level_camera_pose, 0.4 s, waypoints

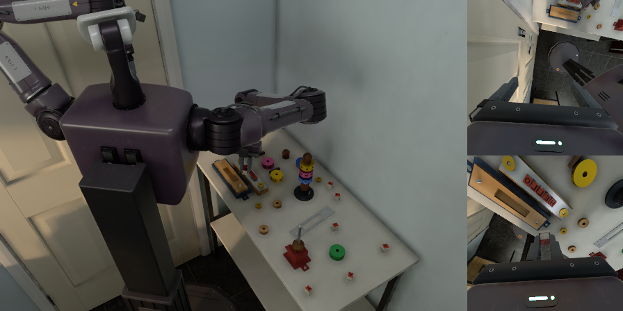R -11 1091 1076, -5 98 -19, 96 0 -27, 17. L -369 642 1081, 0 100 0, 57 0 -82, 110. Base. Camera 1227, -4 69 73, 100 5 0
R497773519495598481596500473017 L408661520500600500557500418110 B500500500

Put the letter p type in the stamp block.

R489779526507596472597501525000
